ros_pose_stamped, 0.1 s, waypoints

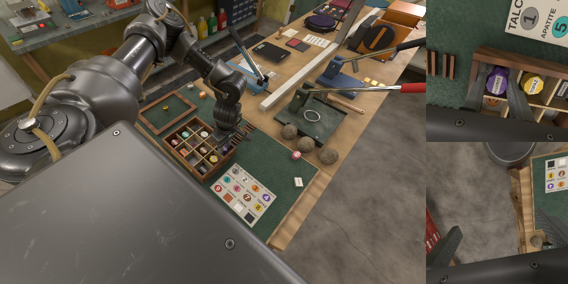R 326 -209 415, 0 0 -100, 0 100 0, 110. L 434 287 62, 0 0 -100, -100 5 0, 31. Base. Head 42 55. Camera 103 48 686, 42 38 -82, 67 -74 0
right_pose: {position: {x: 0.3257, y: -0.2089, z: 0.4153}, orientation: {x: 0.000, y: 1.000, z: 0.001, w: 0.001}}
right_gripper: {position: 0.1100}
left_pose: {position: {x: 0.4340, y: 0.2869, z: 0.0622}, orientation: {x: -0.689, y: 0.724, z: 0.002, w: 0.001}}
left_gripper: {position: 0.0307}
base: {forward: 0.0000, left: 0.0000, turn_left: 0.000}
head: {pan: 0.733, tilt: 0.965}

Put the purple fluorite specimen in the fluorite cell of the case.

right_pose: {position: {x: 0.3259, y: -0.2093, z: 0.4152}, orientation: {x: 0.000, y: 1.000, z: 0.001, w: 0.001}}
left_pose: {position: {x: 0.4343, y: 0.2873, z: 0.0473}, orientation: {x: -0.693, y: 0.721, z: 0.002, w: 0.001}}
left_gripper: {position: 0.0269}
base: {forward: -0.0001, left: 0.0000, turn_left: -0.001}
head: {pan: 0.724, tilt: 0.962}
